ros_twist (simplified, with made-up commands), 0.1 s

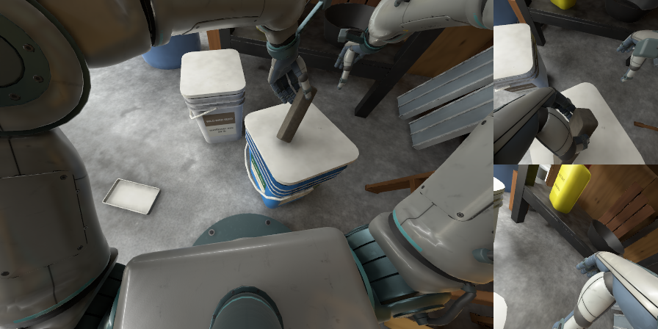R 606 -394 448, 0 1 -100, 94 -33 0, 93, tips 15 -10 122, 21 103 119, 4 105 123, -13 105 119, -28 101 98. L 471 -208 492, -46 -52 -71, -80 -10 59, 34, tips 16 -22 122, 21 -71 123, 4 -71 123, -12 -68 120, -28 -66 108. Camera 114 -8 798, 47 -6 -88, -13 -99 0

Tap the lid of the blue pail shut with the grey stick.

right_twist: {linear: {x: 0.000, y: 0.000, z: 0.000}, angular: {x: 0.00, y: 0.00, z: 0.00}}
right_gripper: {position: 0.093}
right_thumb: {thumb_x: 0.000, thumb_y: 0.000, thumb_z: 0.000}
right_index: {index_x: 0.000, index_y: 0.000, index_z: 0.000}
right_middle: {middle_x: 0.000, middle_y: 0.000, middle_z: 0.000}
right_ring: {ring_x: 0.000, ring_y: 0.000, ring_z: 0.000}
right_little: {little_x: 0.000, little_y: 0.000, little_z: 0.000}
left_twist: {linear: {x: -0.023, y: -0.012, z: -0.078}, angular: {x: 0.00, y: 0.00, z: 0.00}}
left_gripper: {position: 0.019}
left_thumb: {thumb_x: 0.000, thumb_y: 0.000, thumb_z: 0.000}
left_index: {index_x: 0.000, index_y: 0.000, index_z: 0.000}
left_middle: {middle_x: 0.000, middle_y: 0.000, middle_z: 0.000}
left_ring: {ring_x: 0.000, ring_y: 0.000, ring_z: 0.000}
left_little: {little_x: 0.000, little_y: 0.000, little_z: 0.000}
